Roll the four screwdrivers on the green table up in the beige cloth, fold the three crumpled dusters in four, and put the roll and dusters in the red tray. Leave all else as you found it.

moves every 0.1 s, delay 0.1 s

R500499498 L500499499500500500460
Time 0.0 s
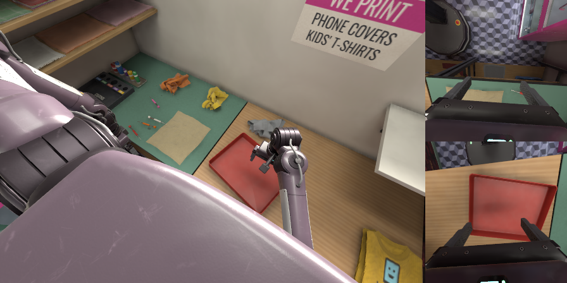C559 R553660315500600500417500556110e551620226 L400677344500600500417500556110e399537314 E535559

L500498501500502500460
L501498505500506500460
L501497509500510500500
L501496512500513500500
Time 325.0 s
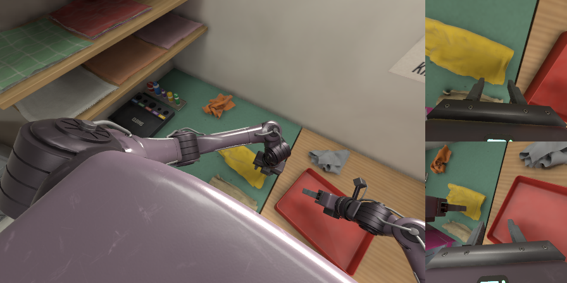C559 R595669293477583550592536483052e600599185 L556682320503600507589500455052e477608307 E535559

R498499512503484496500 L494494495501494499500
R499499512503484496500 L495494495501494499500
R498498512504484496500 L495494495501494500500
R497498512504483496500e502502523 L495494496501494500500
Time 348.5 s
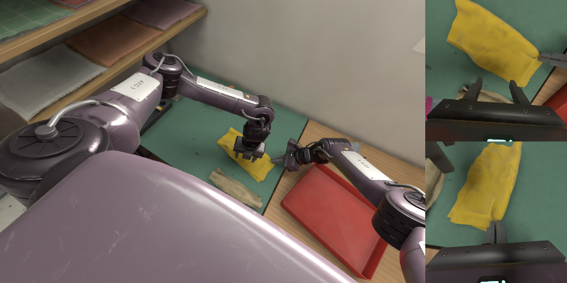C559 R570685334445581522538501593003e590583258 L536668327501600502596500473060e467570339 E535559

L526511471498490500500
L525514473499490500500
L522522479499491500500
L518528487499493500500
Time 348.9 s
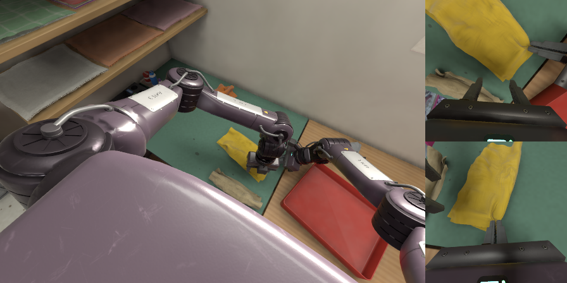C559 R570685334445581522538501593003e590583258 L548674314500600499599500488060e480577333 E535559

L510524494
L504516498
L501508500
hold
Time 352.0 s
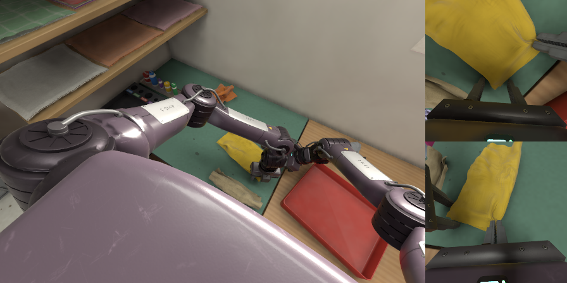C559 R570685334445581522538500593003e590583258 L552687312500600499600500493050e488584327 E535559

hold
L499501500500500500496
hold
L499501500500500500496
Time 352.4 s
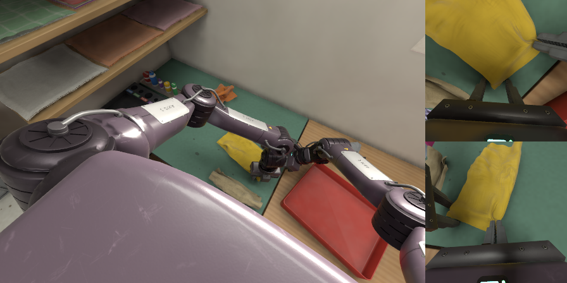C559 R570685334445581522538500593003e590583258 L552687312500600498600500493043e488584327 E535559

hold
L499501500500500500496
hold
L500501500500500500496
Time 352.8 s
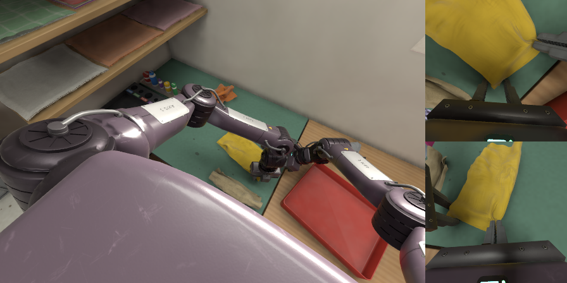C559 R570685334445581522538500593003e590583258 L552687312500600498600500493036e488584327 E535559

hold
L499501500500500500496
hold
L499501500500500500496
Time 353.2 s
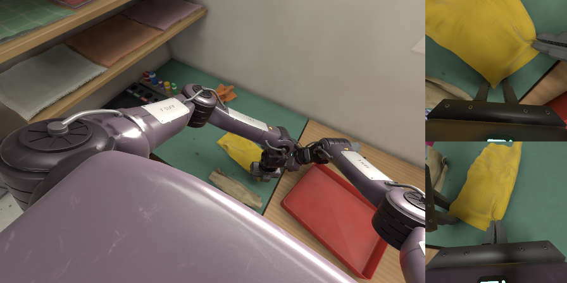C559 R570685334445581522538500593003e590583258 L552687312500600499600500493029e488584327 E535559

hold
L499501500499500500496
hold
L499501500500500500496
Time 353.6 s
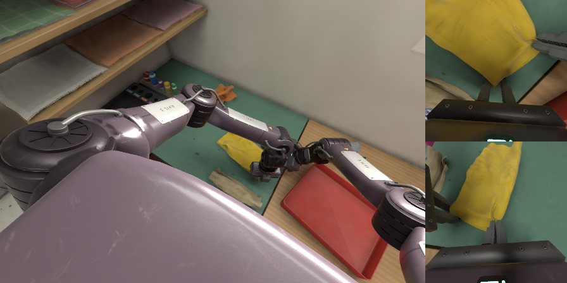C559 R570685334445581522538500593003e590583258 L552687312500600498600500492021e488584327 E535559

hold
L500501499500500500496
hold
L499501499500500500496
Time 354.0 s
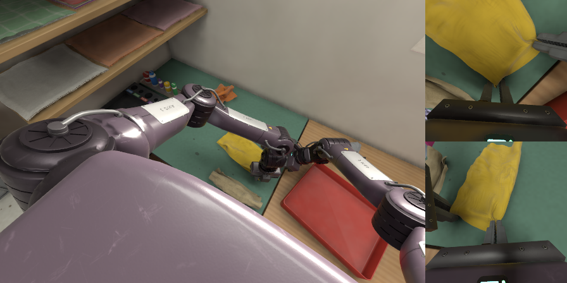C559 R570685334445581522538501593003e590583258 L552687312500600498600500493014e488584327 E535559

hold
L499501500499500500497
hold
L499501500500500500497
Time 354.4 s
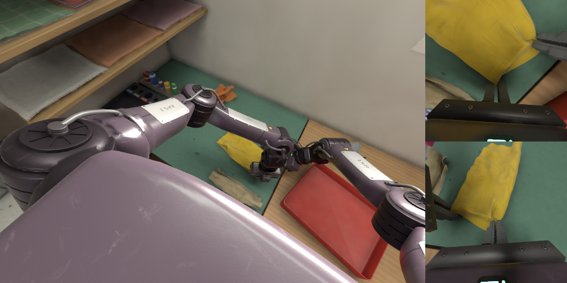C559 R570685334445581522538501593003e590583258 L552687312500600498600500492006e488584327 E535559

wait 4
L499501500500500500506
hold
hold
hold
L499501499
hold
hold
R500503499501500499504 L499501499499500500504
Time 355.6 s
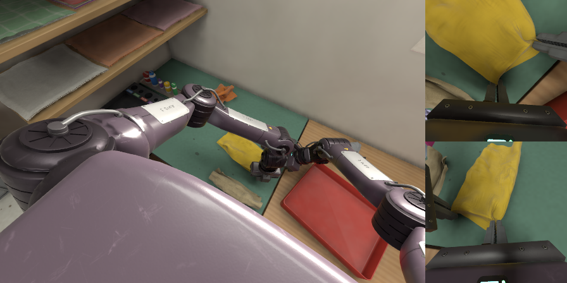C559 R570685334445581522538501593003e590583258 L552687312500600499600500492003e488584327 E535559

hold
hold
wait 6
R500501500 L499499500
R499498500 L498496500
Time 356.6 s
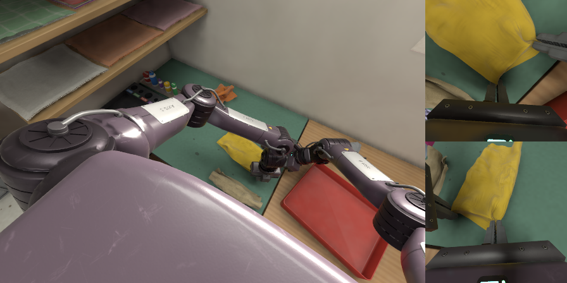C559 R570685334445580522538500593003e590583258 L552687312500600498600500493003e488584327 E535559

R499494501 L497492501500500500500
R498491501 L497489501
R498489500500502500500 L496488501501501500500
R499488500500503500500 L495489501502502500500
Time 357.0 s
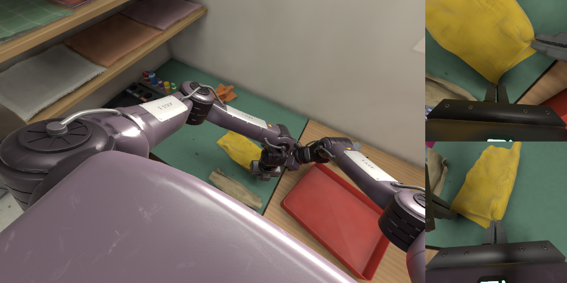C559 R569684334445581522538500593003e592581256 L551684312500600498600500493003e486582327 E535559

R499489500500502500500 L496489501503503500500
R499489500500502499500 L496489502503503500500
R498489501500503499500e507493498 L496490503503502500500
R498490501500503500500 L496491503502502500500
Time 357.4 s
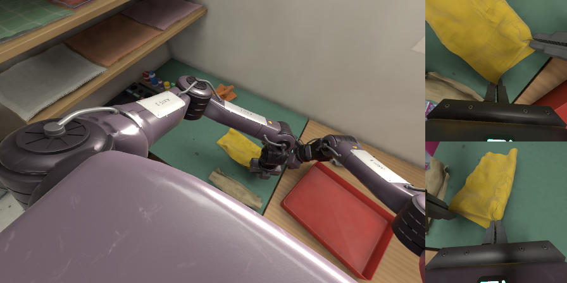C559 R568679335446581524541500591003e596579254 L550680314501600502599500488003e485580330 E535559

R499491501501502500500 L496493501502502500500
R499494500 L497495501
R499497499500501500500 L498497500
hold
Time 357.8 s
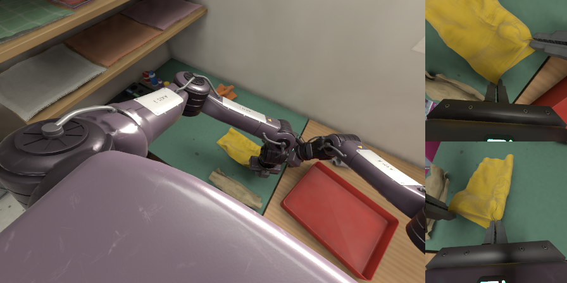C559 R568676335447581526544500590003e599577252 L549677315501600505599500486003e483578331 E535559

L499499499500501500500
hold
hold
R498495500501502500500 L496495502501503500500
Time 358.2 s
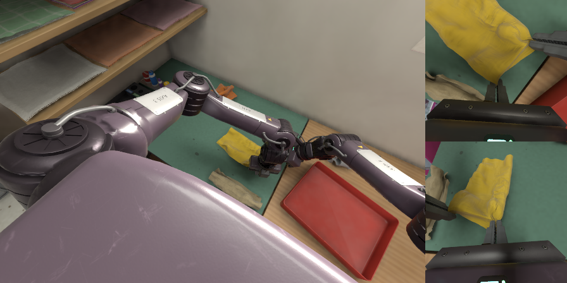C559 R568676335447581526545500589003e599577252 L549676315501600505599500485003e483578331 E535559

R497489501501505500500 L492489506502506499500
R497484501500509500500 L489483509504509499500
R495481502501511501500 L487480511505512499500
R495480502501511501500 L486479512505512499500
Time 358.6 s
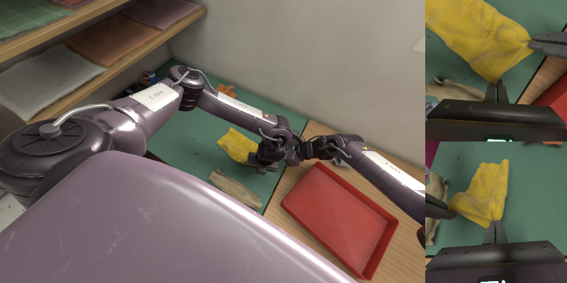C559 R567672336449580530551500586003e603577248 L546672317503600508597499477003e480575333 E535559

R495481502501511501500 L486480512505512498500
R495482503501512501500 L486482512505513498500
R495483503501513501500 L486483513505512498500
R494483503502513501500 L486483514505512497500e476483509
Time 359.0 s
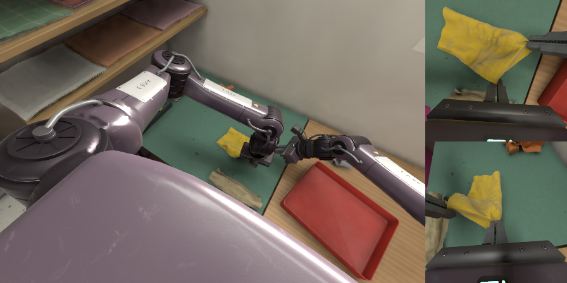C559 R565663338453579540566500576003e608576241 L541663323508598515591499458003e471568338 E535559

R494484501502514500500 L485484514506511496500
R493485500502514500500 L485484514506511496500
R493486499502514501500 L485485514506511496500
R494486499502514501500 L485485514506511495500
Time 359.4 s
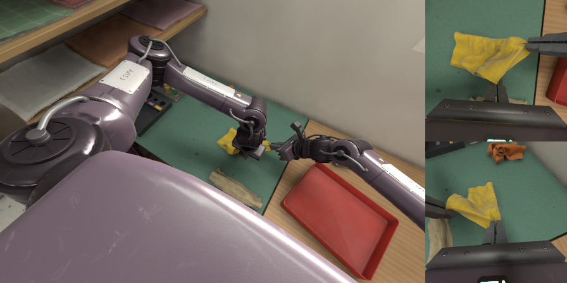C559 R561656339461577551579500561003e611578235 L535656329517596521582498442003e459562341 E535559

R493486498502514500500 L486485514506511495500
R493485498502514500500 L487485514506511496500
R493486496501514500500 L487485514507511495500
R493486496502514500500 L488484513506510494500
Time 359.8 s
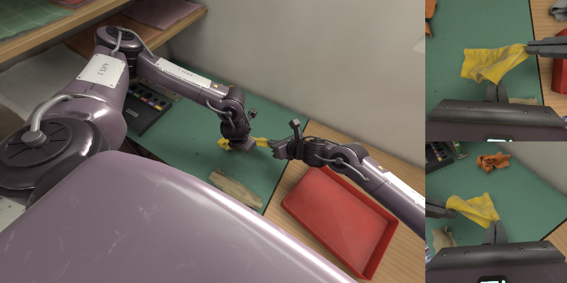C559 R557649338471574560590500543003e612579231 L530650336528592526570499429003e445557341 E535559

R493485496503514500500 L489483513506508492500
R493485495504514499500 L490483513506507491500
R492485494504514499500 L490483513506507491500
R492485493503514499500 L491482513506507491500
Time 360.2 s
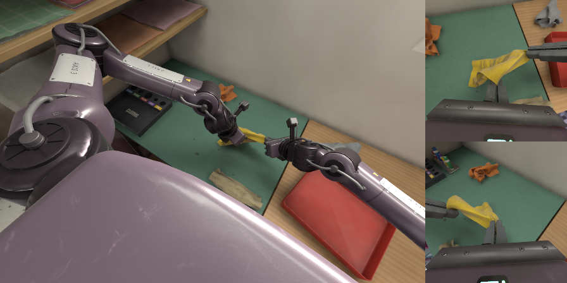C559 R553643337481571567597501526003e612581229 L526644340540587529560498420003e427554336 E535559

R491485492503514499500 L492482513507507491500
R491485491504514499500 L493482514507507491500
R491485490504513499500 L493482513506506491500
R494489491502510499500 L494486511505504493500
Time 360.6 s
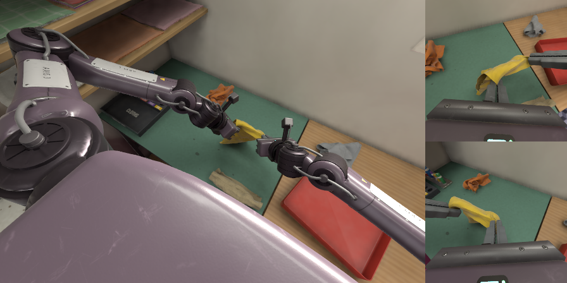C559 R548634335497566575600500503003e611584230 L524636346557577530548499412003e413553328 E535559

R498495492500507499500 L496490509504502495500
hold
R504502496
L497498505
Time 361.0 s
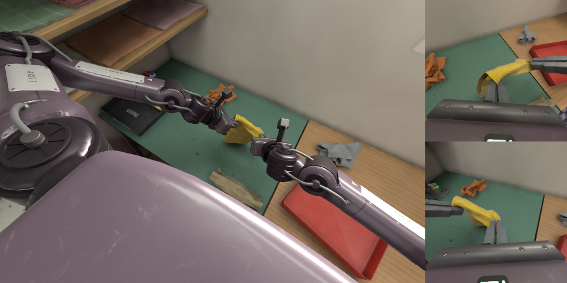C559 R545630333504564577600501493003e609586232 L523632348565571529542499409003e408552324 E535559

hold
hold
R503499496499501498500e499497500 L497494505e501494501
R503492496e500489500 L497487505e501487501
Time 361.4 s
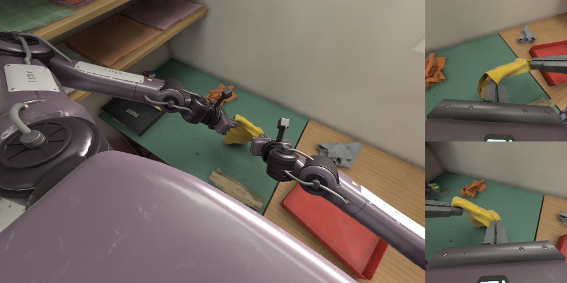C559 R545630333504564577600502493003e609586232 L523632348565571529542499409003e407552324 E535559

R504484496e500483500 L497479505e500481500
R504479496e499482499 L497474504e499479499
R504477495e499482499 L497473504e499478499
R503480495e499482499 L497476504e500479500
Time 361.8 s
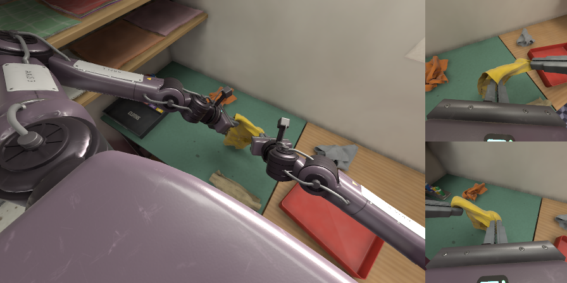C559 R545629333505563577600501493003e609585231 L523631348565571529542499409003e407550324 E535559

R504482496e499481499 L498477505e501479501
R504484497e500480500 L497479505e501479501
R504488497e500479500 L497482505e502480501
R504495496e500486500 L497490504e502487502
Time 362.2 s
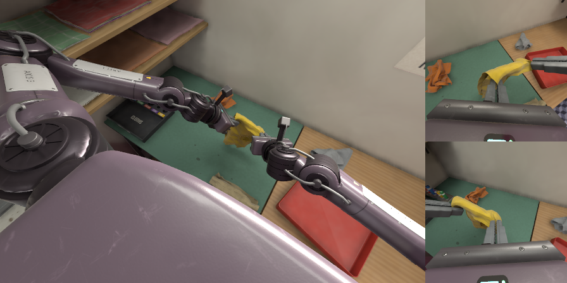C559 R545629333505563577600501493003e609586232 L523630348565571529542499409003e407551324 E535559

L497497504
hold
hold
hold
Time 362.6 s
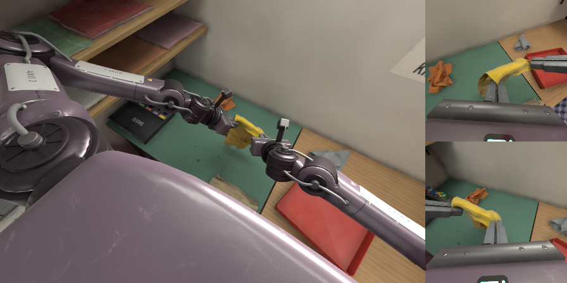C559 R545630333505563577600501493003e609586232 L523632348565571529542499409003e408551324 E535559

hold
hold
hold
hold
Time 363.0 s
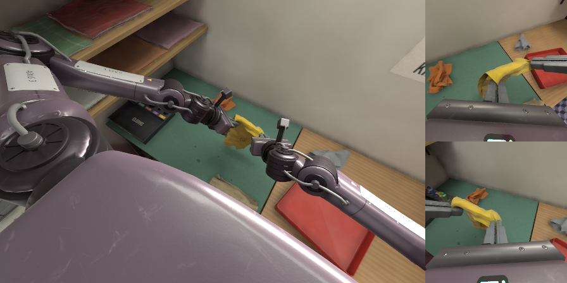C559 R545630333505563577600501493003e609586232 L523632348565571529542499409003e408551324 E535559

R501503498 L500498503
R498503499 L503498501
R498503499
hold
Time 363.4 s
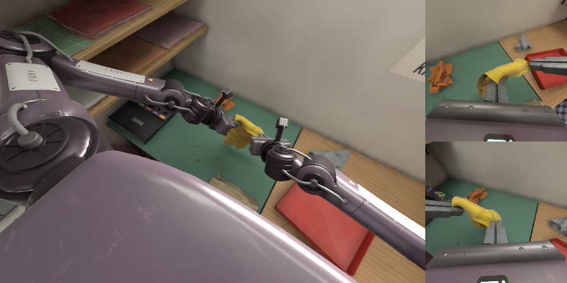C559 R544631334506564577600500492003e608586233 L523631348564571530543500410003e408552325 E535559

hold
hold
hold
hold
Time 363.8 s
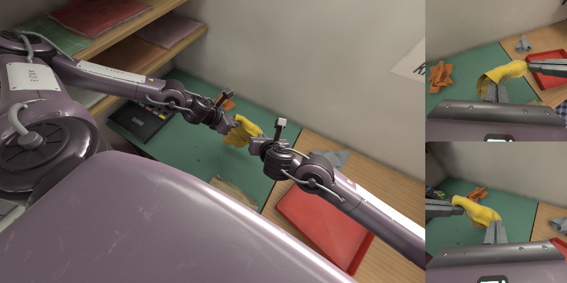C559 R544631334506564577600500492003e608586233 L523631348564570530543500410003e408552325 E535559

R501500498
R500500497 L499499500
R495501496500500500500 L495499498501499499500
R490502494501500500500 L489499496501498498500
